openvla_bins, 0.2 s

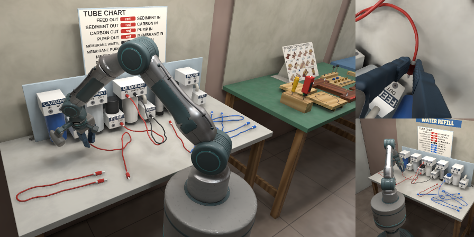R -414 116 1252, -1 68 73, -60 58 -55, 12. Base. Camera 796, 6 -87 -49

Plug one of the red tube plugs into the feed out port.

114 124 148 132 165 142 6 128 128 128
